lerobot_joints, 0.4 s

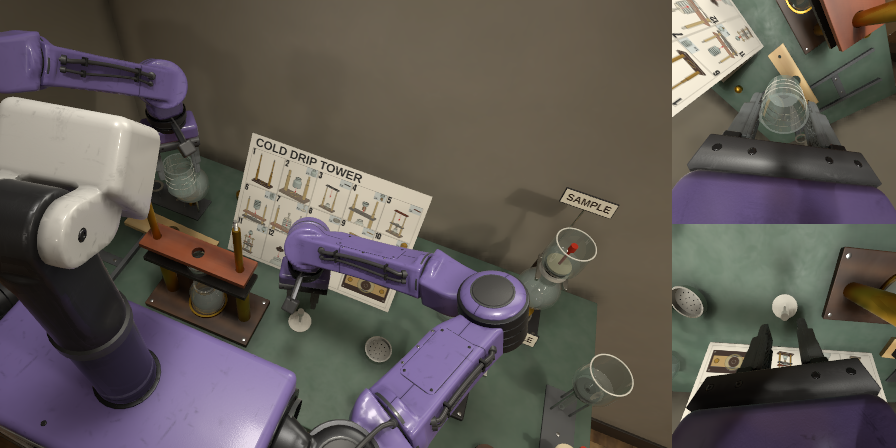R joints 99 31 65 114 -68 -81 89, 408 -69 810, 0 -1 -100, -27 96 -1, 36. L joints 156 16 9 106 -6 -63 77, 492 254 974, 1 0 -100, -70 71 0, 59. Torso joints 698. Base. Camera -60 -224 1729, 59 14 -79, 37 -92 11
{"right_j1.pos": 99.0, "right_j2.pos": 30.7, "right_j3.pos": 65.2, "right_j4.pos": 113.7, "right_j5.pos": -67.7, "right_j6.pos": -81.4, "right_j7.pos": 89.1, "right_grip.pos": 38, "left_j1.pos": 155.9, "left_j2.pos": 15.7, "left_j3.pos": 9.0, "left_j4.pos": 105.6, "left_j5.pos": -5.8, "left_j6.pos": -62.7, "left_j7.pos": 77.2, "left_grip.pos": 63, "t1.pos": 697.7, "forward.pos": 0.0, "left.pos": 0.0, "turn_left.pos": 0.0}

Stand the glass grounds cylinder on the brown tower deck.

{"right_j1.pos": 99.0, "right_j2.pos": 30.6, "right_j3.pos": 65.2, "right_j4.pos": 113.6, "right_j5.pos": -67.7, "right_j6.pos": -81.4, "right_j7.pos": 89.1, "right_grip.pos": 38, "left_j1.pos": 170.4, "left_j2.pos": 13.3, "left_j3.pos": 18.8, "left_j4.pos": 122.0, "left_j5.pos": -1.5, "left_j6.pos": -64.1, "left_j7.pos": 88.3, "left_grip.pos": 51, "t1.pos": 697.7, "forward.pos": 0.2, "left.pos": 0.0, "turn_left.pos": 0.0}
